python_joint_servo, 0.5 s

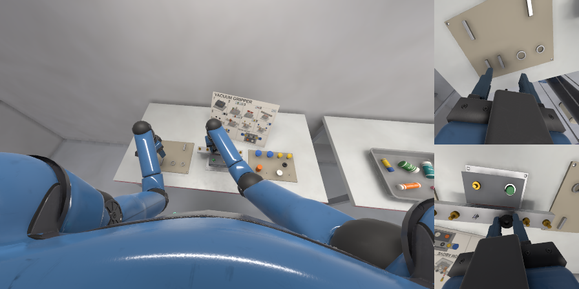R joints -32 29 66 0 -95 -165, 526 67 117, 0 0 -100, -29 96 0, 28. L joints 24 10 99 0 -109 -54, 458 383 143, 0 0 -100, -50 -87 0, 59. Torso joints 834. Base. Head 6 59. Camera 98 7 894, 51 5 -86, 10 -99 0
right.servo_j([-0.565, 0.508, 1.152, 0.000, -1.663, -2.872])
right.gripper.move(0.028)
left.servo_j([0.417, 0.176, 1.727, -0.002, -1.901, -0.939])
left.gripper.move(0.059)
torso.move(0.834)
base.move(0.000, 0.000, 0.000)
head.move(0.103, 1.033)

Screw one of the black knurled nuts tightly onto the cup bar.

right.servo_j([-0.563, 0.508, 1.150, 0.003, -1.661, -1.932])
right.gripper.move(0.000)
left.servo_j([0.417, 0.177, 1.726, -0.002, -1.900, -0.940])
